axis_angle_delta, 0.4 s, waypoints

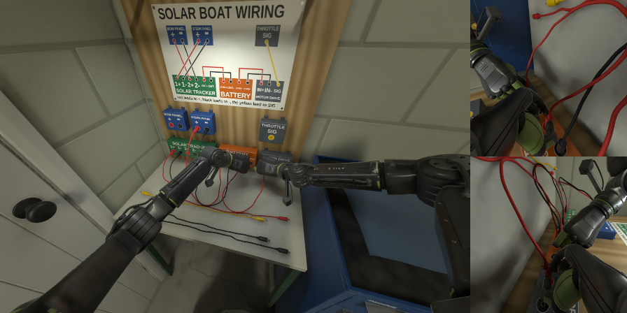R 628 -157 87, 77 -17 -61, 25 97 5, 3, tips 18 34 106, 19 58 108, 7 45 64, -10 43 57, -22 42 51. L 655 -46 85, 80 -9 -60, 29 93 25, 3, tips 18 -34 106, 18 -58 108, 7 -45 63, -10 -43 56, -22 -42 51. Base. Head -2 39. Camera 108 -4 585, 77 -3 -63, -3 -100 0

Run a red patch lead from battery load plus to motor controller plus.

right position: 0.2 -0.1 0.1; gripper: 0.0; thumb: 0.2 2.0 -1.1; index: 0.4 -1.9 -1.3; middle: 0.0 0.0 0.0; ring: 0.0 0.0 0.1; little: 0.0 0.0 0.0
left position: 0.2 0.0 0.1; rotation: -0.05 -0.73 0.68 0.1; gripper: 0.0; thumb: 0.2 -2.2 -1.4; index: 0.5 2.0 -1.4; middle: 0.0 0.0 0.0; ring: 0.0 0.0 0.1; little: 0.0 0.0 0.1
base: 0.0 0.0 0.0
head: 0.1 -0.1
